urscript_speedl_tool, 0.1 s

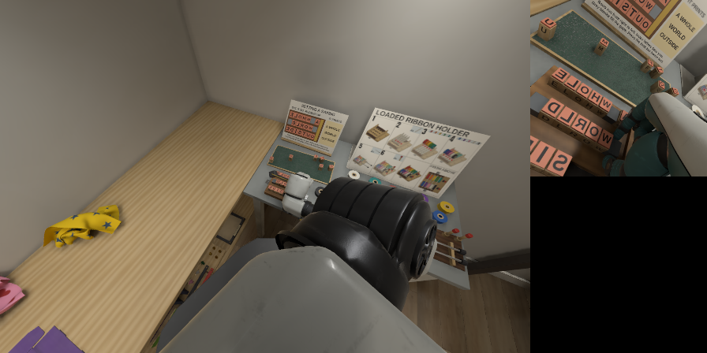R 141 701 413, -2 100 1, 47 0 88, 13, tips 16 27 124, 16 64 125, 7 45 62, -10 43 56, -22 42 51. Base. Head -44 55. Camera 737, 0 82 57, 100 0 0

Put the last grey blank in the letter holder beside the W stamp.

speedl(in_tool([-0.001, 0.012, -0.094, -0.02, -0.03, 0.04]), a=5)
rq_move(219)
set_thumb([0.000, 0.000, 0.000])
set_index([0.000, 0.000, 0.000])
set_middle([0.000, -0.005, 0.015])
set_ring([0.000, -0.011, 0.011])
set_little([-0.002, -0.005, 0.010])
set_base([0.000, 0.000, 0.00])
set_head([0.00, 0.00])
